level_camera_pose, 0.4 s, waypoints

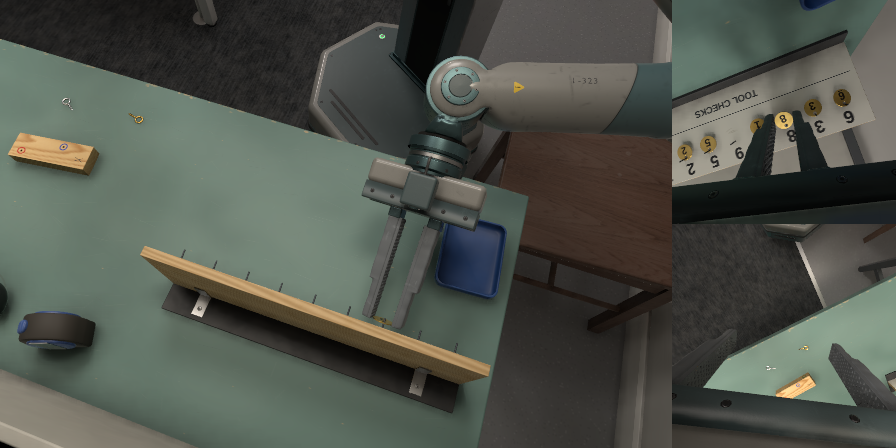R -287 400 548, 0 100 0, 58 0 -82, 128. L 61 529 113, -30 41 -86, 90 -19 -40, 24. Camera 620, 1 92 39, 100 -1 0
R428600387500600500558500418128 L515632278470541414590481460024

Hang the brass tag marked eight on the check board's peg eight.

L515633277470541414590481460022
